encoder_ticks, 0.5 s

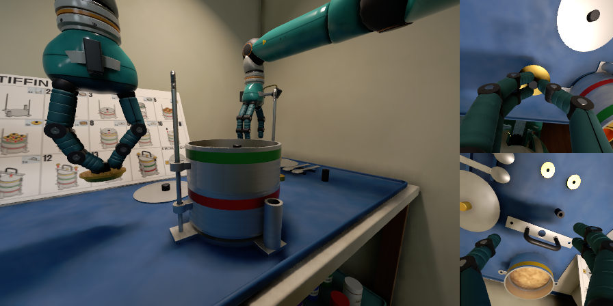R joints 119 58 -92 54 -72 90 76, 646 -293 127, 0 0 -100, -58 82 0, 102, tips 0 -60 146, 12 59 147, -12 59 147. L joints 127 50 -88 103 -72 82 3, 455 40 109, 0 0 -100, 25 -97 0, 3, tips 0 10 145, 12 -11 147, -12 -11 146. Torso joints 414. Base. Head -22 9. Camera 186 -34 152, 92 -36 -16, -37 -93 0
3406,2704,1007,2663,1224,3077,2913,102,0,-60,146,12,59,147,-12,59,147,3488,2612,1051,3226,1224,2976,2084,3,0,10,145,12,-11,147,-12,-11,146,414,0,0,2048,1803,2152

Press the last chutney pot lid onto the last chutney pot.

3406,2703,1007,2661,1224,3077,2912,103,0,-60,146,12,59,147,-12,60,147,3487,2612,1051,3223,1224,2976,2082,0,0,-1,141,12,-1,143,-12,-3,143,414,19,-66,2127,1803,2152
